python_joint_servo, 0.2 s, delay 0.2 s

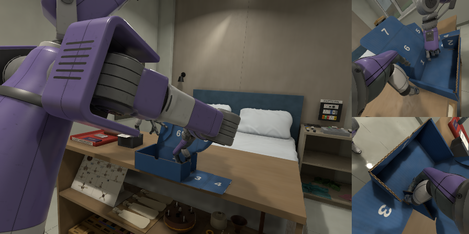R joints 94 28 -80 75 76 -66 -51, 580 -107 830, 21 -37 -91, 1 93 -37, 0, tips 18 38 124, 21 53 120, 5 47 116, -15 110 121. L joints 128 48 -118 99 92 -24 4, 571 120 946, 10 -10 -99, -68 72 -15, 96, tips 15 -11 124, 21 -102 125, -4 -153 102, -12 -68 122. Torso joints 426. Base. Camera -211 -473 1192, 86 48 -15, 49 -87 6
right.servo_j([1.649, 0.496, -1.397, 1.302, 1.326, -1.157, -0.896])
right.gripper.move(0.000)
right.move_thumb(0.018, 0.038, 0.124)
right.move_index(0.021, 0.053, 0.120)
right.move_middle(0.005, 0.047, 0.116)
right.move_ring(-0.015, 0.110, 0.121)
left.servo_j([2.233, 0.843, -2.062, 1.733, 1.601, -0.425, 0.068])
left.gripper.move(0.096)
left.move_thumb(0.015, -0.011, 0.124)
left.move_index(0.021, -0.102, 0.125)
left.move_middle(-0.004, -0.153, 0.102)
left.move_ring(-0.012, -0.068, 0.122)
torso.move(0.426)
base.move(0.000, 0.000, 0.000)

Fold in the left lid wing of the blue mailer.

right.servo_j([1.637, 0.467, -1.423, 1.243, 1.320, -1.173, -0.921])
right.move_thumb(0.011, 0.064, 0.111)
right.move_index(0.021, 0.042, 0.116)
right.move_middle(0.005, 0.045, 0.115)
right.move_ring(-0.007, 0.097, 0.123)
left.servo_j([2.318, 1.078, -2.112, 1.987, 1.459, -0.507, 0.175])
left.move_index(0.021, -0.106, 0.123)
left.move_middle(0.014, -0.155, 0.100)
torso.move(0.429)
